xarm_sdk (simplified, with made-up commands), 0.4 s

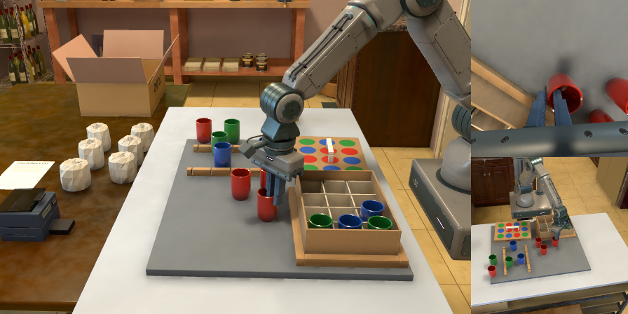R 562 171 80, 3 -3 -100, 70 -71 5, 11. Base. Camera 613 1116 632, 3 -90 -43, -100 -4 0
arm.set_servo_cartesian([562.1, 170.5, 80.1, 177.3, 0.0, 44.5])
arm.set_gripper_position(82)
base.move(0.0, 0.0, 0.0)

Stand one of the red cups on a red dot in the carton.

arm.set_servo_cartesian([561.9, 170.5, 79.9, 177.3, 0.0, 44.6])
arm.set_gripper_position(20)
